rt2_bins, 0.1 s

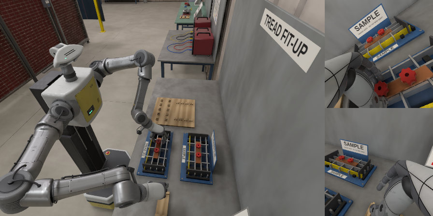R 628 -401 152, -5 50 -87, 99 11 0, 21, tips 14 25 134, 17 77 136, 7 47 80, -11 43 71. L 565 -75 59, -1 -2 -100, -99 -12 1, 38, tips 14 -24 134, 25 -77 136, 7 -78 135, -11 -43 71. Base. Camera 730 -754 959, -14 74 -66, 99 16 -3

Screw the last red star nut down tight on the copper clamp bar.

0 128 128 128 128 128 128 202 128 128 128 128 128 128 128 128 128 128 128 128 127 128 128 128 128 152 174 128 126 128 128 132 128 128 131 128 128 128 128 128 128 128
